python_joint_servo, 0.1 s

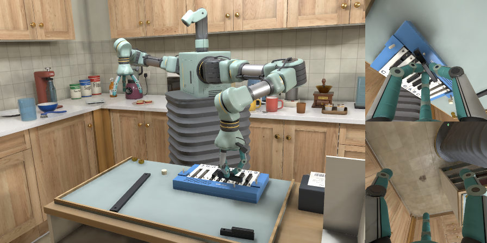R joints 102 56 -79 126 -118 128 117, 375 -252 277, 0 0 -100, 0 100 0, 142, tips 0 -82 147, 71 41 147, -71 41 147. L joints 85 114 -99 108 -117 93 0, 179 604 95, -2 -7 -100, 82 57 -6, 12, tips 0 15 147, 11 -8 145, -11 -8 145. Torso joints 428. Base. Camera 618 1488 505, -30 -93 -23, -95 32 -4
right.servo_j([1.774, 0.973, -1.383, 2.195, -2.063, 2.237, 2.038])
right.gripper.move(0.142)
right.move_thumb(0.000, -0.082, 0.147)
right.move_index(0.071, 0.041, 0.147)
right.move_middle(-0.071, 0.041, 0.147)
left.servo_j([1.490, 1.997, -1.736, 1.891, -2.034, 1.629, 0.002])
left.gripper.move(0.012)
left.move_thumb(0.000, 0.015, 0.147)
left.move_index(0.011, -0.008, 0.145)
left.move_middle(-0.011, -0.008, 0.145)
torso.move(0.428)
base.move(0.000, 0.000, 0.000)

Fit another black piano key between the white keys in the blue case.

right.servo_j([1.777, 0.972, -1.383, 2.194, -2.062, 2.239, 2.036])
left.servo_j([1.434, 1.975, -1.703, 2.003, -2.013, 1.599, -0.375])
left.gripper.move(0.000)
left.move_thumb(0.000, 0.010, 0.144)
left.move_index(0.009, -0.005, 0.143)
left.move_middle(-0.008, -0.004, 0.144)
